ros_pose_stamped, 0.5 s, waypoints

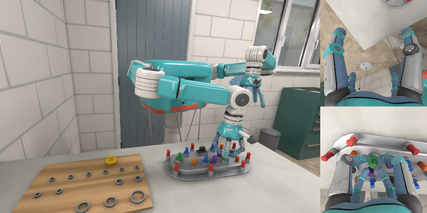R 513 -125 943, -3 2 -100, -83 -56 1, 28, tips 0 -21 122, 19 0 122, 0 20 123, -22 0 123. L 413 122 1092, 0 0 -100, 0 -100 0, 126, tips 0 73 123, 73 0 123, 0 -73 123, -73 0 123. Base. Camera 812 -593 1253, -83 49 -27, 50 86 4
right_pose: {position: {x: 0.5132, y: -0.1255, z: 0.9435}, orientation: {x: -0.882, y: 0.470, z: 0.020, w: 0.003}}
right_gripper: {position: 0.0282}
right_thumb: {thumb_x: 0.0000, thumb_y: -0.0215, thumb_z: 0.1225}
right_index: {index_x: 0.0191, index_y: 0.0000, index_z: 0.1223}
right_middle: {middle_x: 0.0000, middle_y: 0.0202, middle_z: 0.1228}
right_ring: {ring_x: -0.0221, ring_y: 0.0000, ring_z: 0.1226}
left_pose: {position: {x: 0.4126, y: 0.1220, z: 1.0925}, orientation: {x: 1.000, y: 0.000, z: 0.000, w: 0.000}}
left_gripper: {position: 0.1261}
left_thumb: {thumb_x: 0.0000, thumb_y: 0.0727, thumb_z: 0.1231}
left_index: {index_x: 0.0728, index_y: 0.0000, index_z: 0.1231}
left_middle: {middle_x: 0.0000, middle_y: -0.0728, middle_z: 0.1231}
left_ring: {ring_x: -0.0728, ring_y: 0.0000, ring_z: 0.1231}
base: {forward: 0.0000, left: 0.0000, turn_left: 0.000}

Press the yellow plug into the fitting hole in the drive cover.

right_pose: {position: {x: 0.4847, y: -0.1753, z: 0.9724}, orientation: {x: -0.882, y: 0.470, z: 0.020, w: 0.004}}
right_gripper: {position: 0.0219}
right_thumb: {thumb_x: 0.0000, thumb_y: -0.0203, thumb_z: 0.1232}
right_index: {index_x: 0.0200, index_y: 0.0000, index_z: 0.1230}
right_middle: {middle_x: 0.0000, middle_y: 0.0197, middle_z: 0.1229}
right_ring: {ring_x: -0.0197, ring_y: 0.0000, ring_z: 0.1233}
left_pose: {position: {x: 0.4123, y: 0.1220, z: 1.0924}, orientation: {x: 1.000, y: 0.000, z: 0.000, w: 0.000}}
